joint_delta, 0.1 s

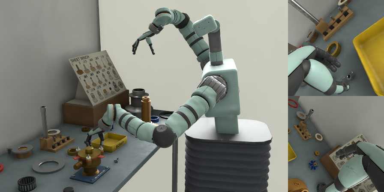R joints 147 49 -87 100 -107 104 -131, 404 1 442, 0 0 -100, 100 0 0, 81, tips 13 -10 103, 18 89 104, 3 90 105. L joints 42 54 -31 98 65 -82 62, 577 290 41, 0 0 -100, -100 0 0, 34, tips 12 -16 105, 18 -64 106, 4 -63 106. Torso joints 240. Base. Camera 64 1647 667, 20 -95 -26, -98 -20 -1

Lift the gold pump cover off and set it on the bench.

L508541524524545452546509t500505500i500496499m500496500 B500500500
